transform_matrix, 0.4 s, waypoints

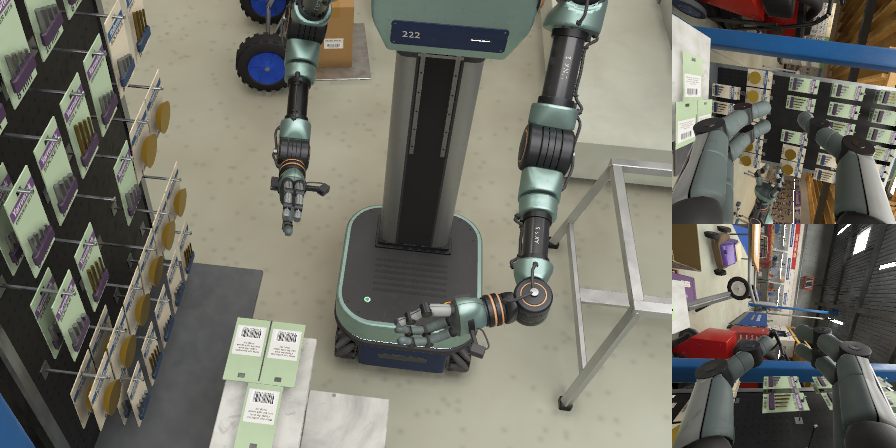R 398 -283 536, 98 13 12, -14 16 98, 23, tips 0 -21 145, 12 19 147, -12 19 147. L 648 -31 570, 27 -95 -15, 10 -12 99, 28, tips 0 24 146, 12 -22 147, -12 -22 147. Camera 1422 -76 1741, -65 -7 -76, -13 99 2
right matrix: -0.111 -0.143 0.983 0.398 0.977 0.165 0.135 -0.283 -0.181 0.976 0.121 0.536; gripper: 0.023; thumb: 0.000 -0.021 0.145; index: 0.012 0.019 0.147; middle: -0.012 0.019 0.147
left matrix: 0.957 0.101 0.273 0.648 0.284 -0.123 -0.951 -0.031 -0.062 0.987 -0.146 0.570; gripper: 0.028; thumb: 0.000 0.024 0.146; index: 0.012 -0.022 0.147; middle: -0.012 -0.022 0.147

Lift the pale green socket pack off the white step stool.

right matrix: 0.012 0.000 1.000 0.360 1.000 -0.001 -0.012 -0.289 0.001 1.000 0.000 0.468
left matrix: 0.957 0.101 0.273 0.648 0.284 -0.123 -0.951 -0.031 -0.062 0.987 -0.147 0.570; thumb: 0.000 0.023 0.146
